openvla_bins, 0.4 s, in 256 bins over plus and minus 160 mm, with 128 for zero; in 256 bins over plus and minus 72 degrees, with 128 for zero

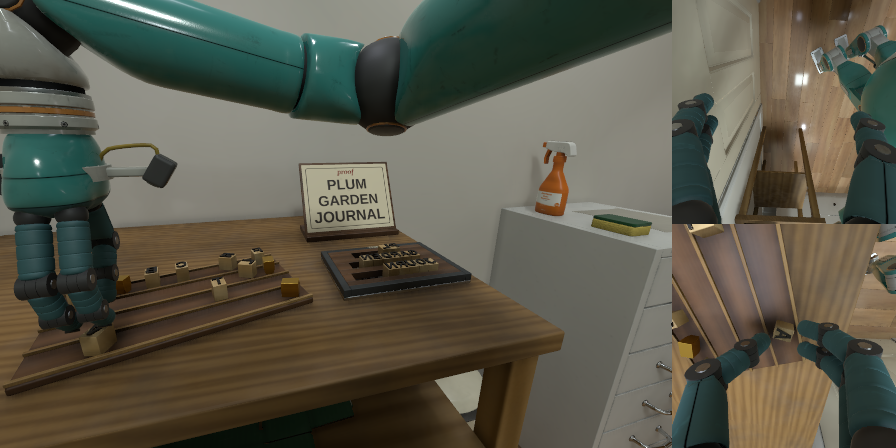R -222 70 265, 0 96 28, 36 26 -90, 26, tips 0 -22 146, 12 21 147, -12 21 147. L -301 2 -284, -1 96 27, 96 -7 26, 126, tips 0 75 145, 12 -74 147, -12 -74 147. Base. Head -46 16. Camera 200, 0 -96 -27

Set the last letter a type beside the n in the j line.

128 132 129 128 128 128 52 128 128 128 128 128 128 128 128 128 128 128 128 128 128 128 255 128 128 128 128 128 128 128 128 128 128 128 128 128 128
